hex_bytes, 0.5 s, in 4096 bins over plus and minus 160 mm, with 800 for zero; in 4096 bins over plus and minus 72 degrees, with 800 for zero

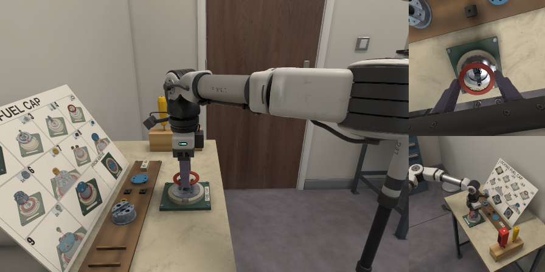R -48 317 539, 0 100 -1, -2 1 100, 65. Camera 385, 0 37 93, 100 1 0

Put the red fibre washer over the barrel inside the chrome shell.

80D80F83C7FA7ED801714
